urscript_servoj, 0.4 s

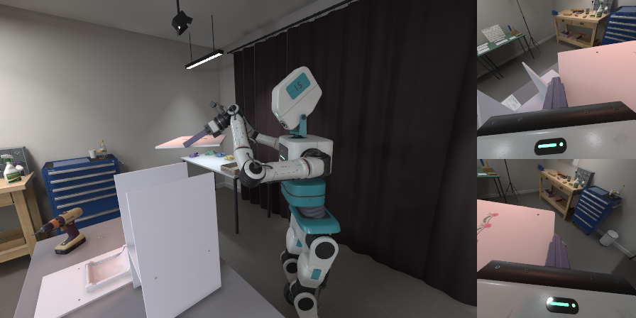R joints 101 48 -59 104 55 -92 -132, 610 -271 583, 86 -8 -50, -7 -100 4, 0. L joints 88 24 -42 101 35 -106 -136, 619 163 581, 87 3 -50, 2 -100 -3, 0. Torso joints 401. Base. Camera 388 1054 703, 0 -98 -22, -100 1 -3
servoj([1.7602, 0.8395, -1.0373, 1.8188, 0.9627, -1.6077, -2.3035]) # right
rq_move(255) # right
servoj([1.5370, 0.4111, -0.7346, 1.7564, 0.6142, -1.8538, -2.3819]) # left
rq_move(255) # left
set_torso([0.401])
set_base([0.000, 0.000, 0.0000])

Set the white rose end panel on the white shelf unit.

servoj([1.7540, 0.8284, -1.0212, 1.8359, 0.9938, -1.5693, -2.2968]) # right
servoj([1.5306, 0.3940, -0.7202, 1.7717, 0.6426, -1.8210, -2.3758]) # left
set_base([0.011, 0.000, 0.0521])
